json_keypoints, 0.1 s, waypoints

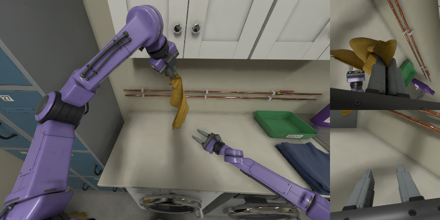R 576 -90 134, 63 75 -21, 75 -51 43, 40. L 582 74 493, 55 -29 -78, 58 -55 61, 8. Base. Head 11 40. Camera 133 17 674, 75 15 -64, 20 -98 0
{"right": {"points": [500.1, -179.3, 159.3, 553.3, -74.3, 121.4, 598.0, -104.7, 147.2]}, "left": {"points": [515.4, 108.9, 586.8, 589.8, 66.6, 501.5, 573.8, 81.8, 484.6]}, "base": [0.0, 0.0, 0.000], "head": [0.201, 0.700]}

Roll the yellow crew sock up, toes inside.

{"right": {"points": [500.1, -179.5, 158.6, 552.8, -74.0, 121.2, 597.7, -104.5, 146.4]}, "left": {"points": [519.7, 96.3, 586.7, 595.7, 54.6, 502.7, 581.1, 67.9, 486.8]}, "base": [0.0, 0.0, 0.001], "head": [0.196, 0.701]}
